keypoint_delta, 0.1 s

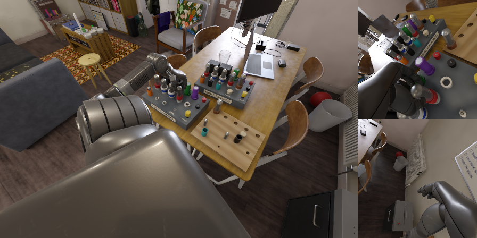R 597 115 33, 0 100 0, 85 0 53, 96, tips 15 -12 123, 21 106 124, 4 106 125, -13 107 122, -28 104 102. L 1 551 597, 0 100 0, -85 0 -53, 22, tips 15 -29 124, 25 -65 125, 5 -65 125, -10 -43 56, -22 -42 51. Base. Head 58 54. Camera 1451, 0 82 58, 100 0 0

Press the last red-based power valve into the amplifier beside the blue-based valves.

R500500499 L499508499512500507487500491t505461482i497522492m500520491r500500500l501501501 B500500500
